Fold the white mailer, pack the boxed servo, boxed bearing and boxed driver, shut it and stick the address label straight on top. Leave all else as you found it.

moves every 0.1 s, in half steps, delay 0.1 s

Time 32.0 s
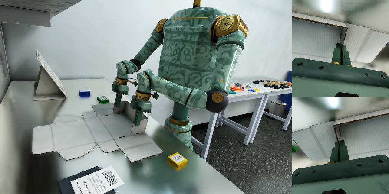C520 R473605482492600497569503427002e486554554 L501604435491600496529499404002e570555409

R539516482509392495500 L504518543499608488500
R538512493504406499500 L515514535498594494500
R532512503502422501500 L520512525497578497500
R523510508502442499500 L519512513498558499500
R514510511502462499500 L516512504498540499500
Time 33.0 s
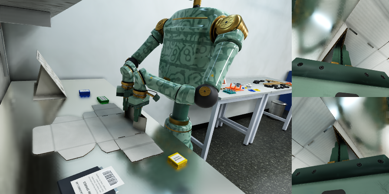C520 R484606477497600500599503511002e484552549 L502605447497600500442498419002e565553409

R465506510496576501500 L496510466501422504500
R461504518491594505500 L500508458500404508500
R462502528486604508500e520516540 L510504455500394515500e546518499
R468500534482604509500e527520550 L518502455499394519500e559522501
R478498538478594511500 L525502464500406521500
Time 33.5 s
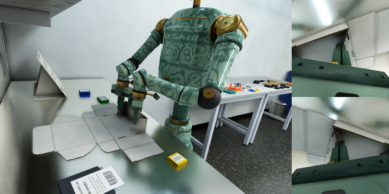C520 R475606480494600498584504446002e485553553 L500605438493600497507498400002e569555408

R487500535480578510524 L525504472502422520524
R494502523485548506500 L518506484502450514500
R496500507493518504500
hold
R501496502500500500510 L502494499500500500510
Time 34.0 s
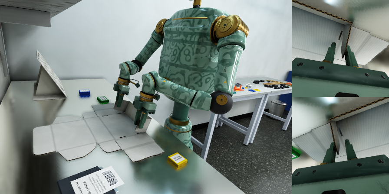C520 R472605486483598491543499410026e491557562 L504604432483598491559503420026e580558409

R508470506 L507470502
R508444506502498499520 L507444502499502498520
R478436496508490491500 L485436484504510491500
R441448482514482483526 L455448459507518481526
R410478470514484483500 L429478437509516481500
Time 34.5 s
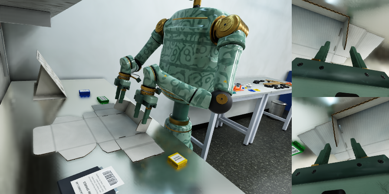C520 R471596487485599492545500411056e488555561 L504595432485598492557502418056e577557408

R398508465507492490512 L421510429507508488512
R402536466500498494500 L426538432505502494500
R409550468497500497506 L432552439504502501506
R419564472495500497500 L439566447506502505500
R432568474494500500500 L447570455506500505500
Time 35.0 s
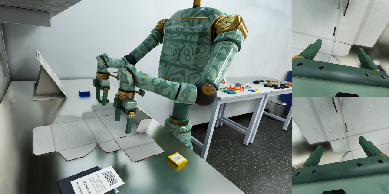C520 R446601478497600497552499414100e479547542 L484601414494600500551503414100e558549408

R455566482494500502500 L466566470
R479554492 L486554487501500504500
R494542500 L497544497499500504500
R498532501 L500534500
R498520501 L500520500
